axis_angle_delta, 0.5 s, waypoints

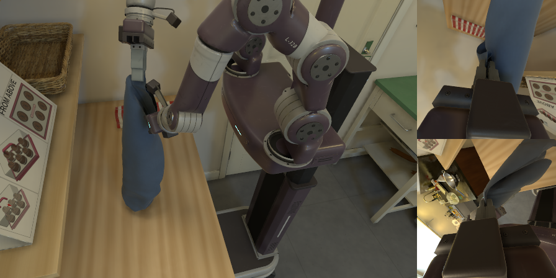R 410 -10 1356, 16 57 -80, -30 -75 -59, 4. L 379 -9 1206, 24 -72 -65, 96 30 2, 9. Base. Camera 419 595 1755, -23 -66 -72, -97 25 7

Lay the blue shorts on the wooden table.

right position: -0.3 -0.4 -0.4; rotation: 0.42 0.55 -0.72 12.9; gripper: 0.0
left position: -0.1 2.7 0.1; rotation: 0.98 -0.10 -0.16 6.9; gripper: 0.7
base: 0.0 0.0 0.0
